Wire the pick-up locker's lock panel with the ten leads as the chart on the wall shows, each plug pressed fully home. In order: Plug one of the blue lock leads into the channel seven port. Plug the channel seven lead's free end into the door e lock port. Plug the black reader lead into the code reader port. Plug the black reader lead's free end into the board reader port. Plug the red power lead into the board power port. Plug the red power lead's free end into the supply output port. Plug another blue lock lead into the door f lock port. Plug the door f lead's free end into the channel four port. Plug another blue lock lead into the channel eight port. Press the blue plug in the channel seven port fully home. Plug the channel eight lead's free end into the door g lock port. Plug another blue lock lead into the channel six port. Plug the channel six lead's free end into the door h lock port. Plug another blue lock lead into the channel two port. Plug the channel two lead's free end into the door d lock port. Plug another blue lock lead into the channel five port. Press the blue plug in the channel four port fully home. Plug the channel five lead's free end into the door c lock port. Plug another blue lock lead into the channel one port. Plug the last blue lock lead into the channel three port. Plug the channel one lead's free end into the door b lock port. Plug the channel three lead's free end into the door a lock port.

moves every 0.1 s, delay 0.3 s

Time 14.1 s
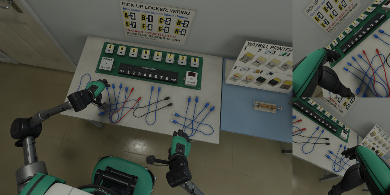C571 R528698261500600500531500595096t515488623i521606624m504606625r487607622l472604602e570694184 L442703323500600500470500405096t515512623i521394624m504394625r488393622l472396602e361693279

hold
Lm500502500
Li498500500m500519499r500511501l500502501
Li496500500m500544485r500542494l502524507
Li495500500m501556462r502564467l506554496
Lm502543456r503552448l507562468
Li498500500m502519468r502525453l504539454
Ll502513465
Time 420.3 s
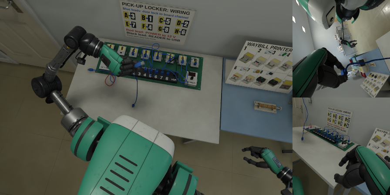C571 R615712251446583515485473595012t515528624i515566626m506544574r490540566l479539560e586691168 L488641330583547529466502594004t515467625i516441626m507454562r490457556l478458551e386675324

hold
hold
hold
L500500500500501500500 B500499501
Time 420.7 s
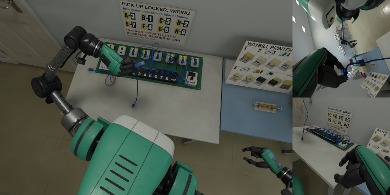C571 R615712251446583515485473595012t515528624i515566626m506544574r490540566l479539560e586691168 L487641330583547529466502594004t515467625i516441626m507454562r490457556l478458551e386675324

L500500501t501485495m500501501 B499497503
L501499503500501500500 B499496505
L502499503500502500500 B499494508
L502500504 B499493510
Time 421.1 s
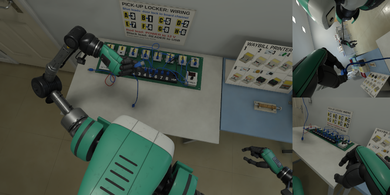C571 R615712251446583515484473595012t515528624i515566626m506544574r490540566l479539560e586691168 L487641330584547528467502594004t515467625i516441626m507454562r490457556l478458551e387675324

L502500506500502500500 B498491512
L501500506500503500500 B498490513
L501500506500503500500 B497488516
L503500507500503500500 B497487518
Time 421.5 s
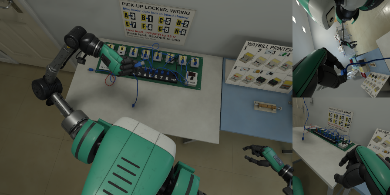C571 R617712253445583513482473594012t515528624i515566626m506544574r490540566l479539560e590691169 L488641330584547529466502594004t514467625i516441626m507455563r490457556l478458551e388675321

L503499508500504500500 B497486519
L502499509500504500500 B497485519
L502500510500504500500 B497484521
L502500510500504500500 B497483522
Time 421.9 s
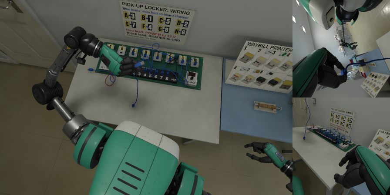C571 R620712256445583511477473593012t515528624i515566626m506544574r490540566l479539560e597691171 L487641330584547528467503594004t514467625i516441626m507455563r490457556l478458551e390675315

L503500510500505500500 B497483522
L503500510500505501500 B496483522
L503500510500504500500 B496483523
L502499510500504500500 B497483523
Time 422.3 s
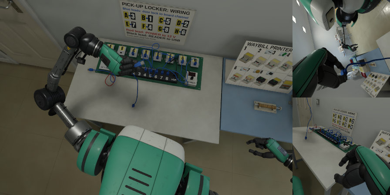C571 R624712260444583507471473592012t515528624i515566626m506544574r490540566l479539560e606691174 L488641330584547528467503594004t514467625i516441626m507455563r490457556l478458551e394674309

L502500509500504500500 B497483522
L503500510500504500500 B497484521
L503500510500504500500 B497484521
L502499509500504500500 B497485520
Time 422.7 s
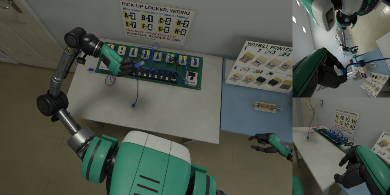C571 R627712264444583504466473590012t515528624i515566626m506544574r490540566l479539560e613691177 L487640330584547528467503594004t514467625i516441626m507455563r490457556l478458551e397674304

L501500508500504500500 B497486519
L502500507500503500500 B497488517
L501499507500503500500 B498489515
L501500506 B498490513
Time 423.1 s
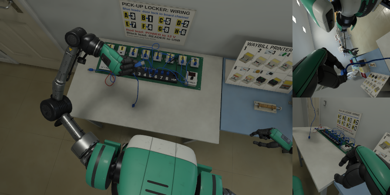C571 R630712269444583501461473588012t515528624i515566626m506544574r490540566l479539560e621691181 L488641330584547528467503594004t514467625i516441626m507455563r490457556l478458551e402673298

L501500505500502500500 B498491512
L501500505500502500500 B498492510
L500499503 B499494507
L500499502501501500500 B499496505
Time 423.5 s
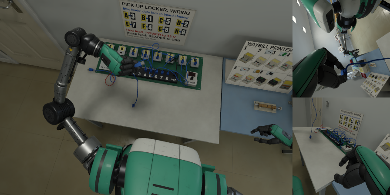C571 R631712273444583498457473586012t515528624i515566626m506544574r490540566l479539560e628691185 L487641330583547528466503594004t514467625i516441626m507455563r490457556l478458551e407673293

hold
L499500500500500500500
hold
hold
